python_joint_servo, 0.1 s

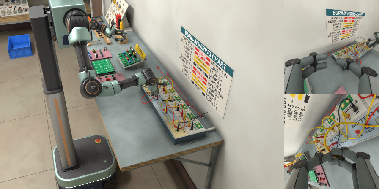R joints -8 40 103 67 -63 122, 479 -304 180, 42 48 -77, -36 -69 -63, 0, tips 0 -6 129, 12 7 130, -12 -1 128. L joints -32 21 139 48 -38 60, 423 147 323, 77 -54 -33, -57 -82 0, 18, tips 0 18 130, 12 -17 130, -12 -17 130. Torso joints 870. Base. Camera -89 -1645 1197, 27 76 -59, 94 -33 0
right.servo_j([-0.143, 0.701, 1.803, 1.177, -1.093, 2.138])
right.gripper.move(0.000)
right.move_thumb(0.000, -0.006, 0.129)
right.move_index(0.012, 0.007, 0.130)
right.move_middle(-0.012, -0.001, 0.128)
left.servo_j([-0.555, 0.368, 2.421, 0.837, -0.669, 1.040])
left.gripper.move(0.018)
left.move_thumb(0.000, 0.018, 0.130)
left.move_index(0.012, -0.017, 0.130)
left.move_middle(-0.012, -0.017, 0.130)
torso.move(0.870)
base.move(0.000, 0.000, 0.000)

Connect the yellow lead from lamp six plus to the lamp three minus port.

right.servo_j([-0.152, 0.634, 1.748, 1.194, -0.831, 1.881])
right.move_thumb(0.000, 0.008, 0.118)
right.move_index(0.012, -0.008, 0.122)
right.move_middle(-0.012, -0.008, 0.123)
left.gripper.move(0.019)
left.move_thumb(0.000, 0.019, 0.129)
left.move_index(0.012, -0.017, 0.131)
left.move_middle(-0.012, -0.017, 0.131)
